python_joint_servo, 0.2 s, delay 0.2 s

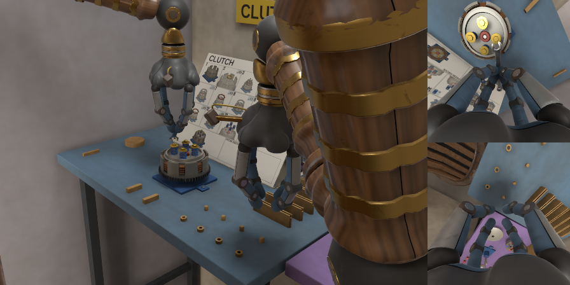R joints 27 20 -77 112 21 -115 69, 459 50 933, 0 -1 -100, 98 -18 0, 29, tips 0 -25 179, 25 0 179, 0 24 178, -25 0 179. L joints 79 74 -113 107 67 -74 37, 548 460 943, 0 0 -100, -100 -3 0, 1, tips 0 9 181, 11 -2 181, 1 -12 181, -12 1 181. Torso joints 516. Base. Camera -71 -396 1307, 62 70 -36, 75 -66 1
right.servo_j([0.463, 0.348, -1.341, 1.957, 0.371, -2.014, 1.207])
right.gripper.move(0.029)
right.move_thumb(0.000, -0.025, 0.179)
right.move_index(0.025, 0.000, 0.179)
right.move_middle(0.000, 0.024, 0.178)
right.move_ring(-0.025, 0.000, 0.179)
left.servo_j([1.373, 1.299, -1.969, 1.874, 1.175, -1.290, 0.644])
left.gripper.move(0.001)
left.move_thumb(0.000, 0.009, 0.181)
left.move_index(0.011, -0.002, 0.181)
left.move_middle(0.001, -0.012, 0.181)
left.move_ring(-0.012, 0.001, 0.181)
torso.move(0.516)
base.move(0.000, 0.000, 0.000)

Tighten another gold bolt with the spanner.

right.servo_j([0.463, 0.348, -1.341, 1.958, 0.371, -2.015, 1.207])
right.move_thumb(0.000, -0.024, 0.178)
right.move_index(0.024, 0.000, 0.179)
right.move_ring(-0.024, 0.000, 0.179)
left.servo_j([1.242, 1.330, -1.961, 1.777, 1.236, -1.252, 0.291])
left.gripper.move(0.000)
left.move_thumb(0.000, -0.007, 0.171)
left.move_index(-0.010, 0.000, 0.167)
left.move_middle(0.000, 0.010, 0.167)
left.move_ring(0.009, 0.000, 0.167)
